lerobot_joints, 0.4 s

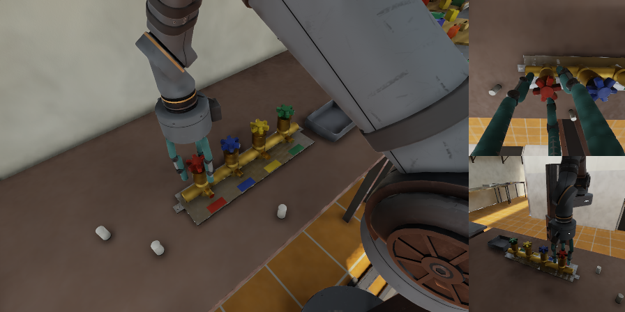R joints 3 39 48 98 -10 40 130, 511 -272 93, 0 0 -100, -4 -100 0, 58. Torso joints 816. Base. Camera 364 92 552, 10 -67 -74, -99 -9 -6
{"j1.pos": 2.9, "j2.pos": 39.1, "j3.pos": 47.6, "j4.pos": 98.0, "j5.pos": -10.3, "j6.pos": 40.2, "j7.pos": 129.9, "grip.pos": 45, "t1.pos": 815.7, "forward.pos": 0.0, "left.pos": 0.0, "turn_left.pos": 0.0}

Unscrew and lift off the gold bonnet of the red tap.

{"j1.pos": 2.9, "j2.pos": 39.1, "j3.pos": 47.5, "j4.pos": 98.1, "j5.pos": -10.2, "j6.pos": 40.1, "j7.pos": 129.8, "grip.pos": 14, "t1.pos": 815.7, "forward.pos": -0.1, "left.pos": -0.1, "turn_left.pos": 0.0}
